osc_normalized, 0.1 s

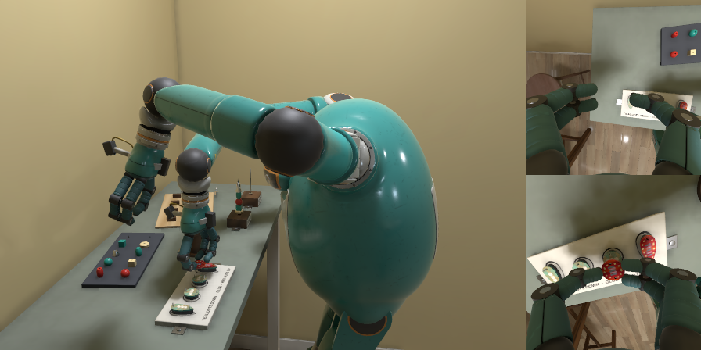R 314 233 58, 0 1 -100, -25 -97 -1, 23, tips 0 -22 130, 12 18 130, -12 18 131. L 388 399 233, 31 14 -94, 2 -99 -14, 40, tips 0 29 129, 12 -28 131, -12 -28 131. Base. Camera -1 1184 577, 16 -94 -30, -99 -17 -1

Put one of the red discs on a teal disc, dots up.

[-0.002, 0.000, -0.017, 0.000, 0.000, 0.000, 0.88, 0.000, 0.000, 0.000, 0.000, 0.000, 0.000, 0.000, 0.000, 0.000, 0.000, 0.000, 0.000, 0.000, 0.000, 0.000, 0.37, 0.000, 0.000, 0.000, 0.000, 0.000, 0.000, 0.000, 0.000, 0.000, 0.000, 0.000, 0.000]
